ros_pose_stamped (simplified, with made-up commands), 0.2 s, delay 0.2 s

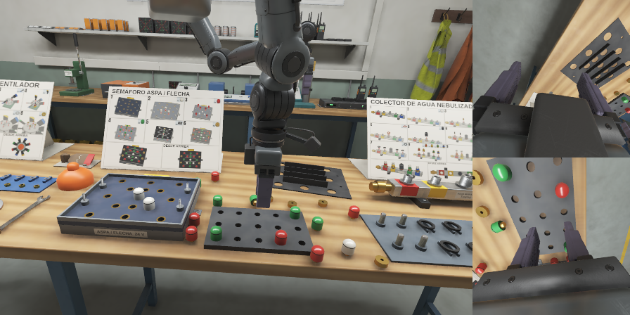R 112 -534 110, 0 0 -100, -35 -94 0, 41. L 460 -51 271, 0 0 -100, 0 -100 0, 94. Base. Camera -104 -979 399, 30 88 -38, 95 -30 4
right_pose: {position: {x: 0.1124, y: -0.5337, z: 0.1098}, orientation: {x: 0.984, y: -0.179, z: -0.001, w: 0.000}}
right_gripper: {position: 0.0414}
left_pose: {position: {x: 0.4605, y: -0.0506, z: 0.2706}, orientation: {x: -1.000, y: 0.000, z: 0.000, w: 0.000}}
left_gripper: {position: 0.0940}
base: {forward: 0.0000, left: 0.0000, turn_left: 0.000}

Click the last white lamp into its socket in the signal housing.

right_pose: {position: {x: 0.1983, y: -0.5902, z: 0.1098}, orientation: {x: 0.984, y: -0.179, z: -0.001, w: 0.001}}
left_pose: {position: {x: 0.4606, y: -0.0505, z: 0.2706}, orientation: {x: -1.000, y: 0.000, z: 0.000, w: 0.000}}
base: {forward: -0.0002, left: 0.0001, turn_left: 0.000}
